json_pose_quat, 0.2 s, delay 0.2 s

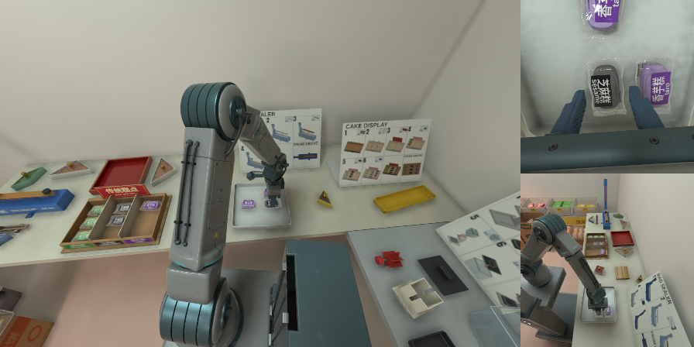R -84 -436 49, 0 1 -100, 17 -99 -1, 51. Base. Head -86 46. Camera -71 69 723, 5 -69 -72, -100 -7 0
{"arm": {"position": [-0.084, -0.436, 0.049], "rotation": [0.004, -0.996, -0.085, 0.002], "gripper": 0.051}, "base": [0.000, 0.000, 0.000], "head": [-1.498, 0.800]}

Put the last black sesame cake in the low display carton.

{"arm": {"position": [-0.084, -0.435, 0.022], "rotation": [0.003, -0.996, -0.086, 0.002]}}
